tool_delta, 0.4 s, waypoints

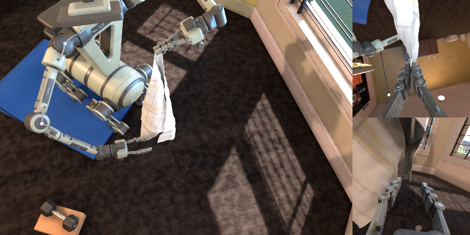R -97 1379 628, 96 11 25, 25 0 -97, 50. L -30 778 733, -86 34 -37, 39 0 -92, 2. Camera 1728, 4 87 50, 100 -4 0

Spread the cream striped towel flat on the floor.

R500499503500500500492 L500500500500500500498
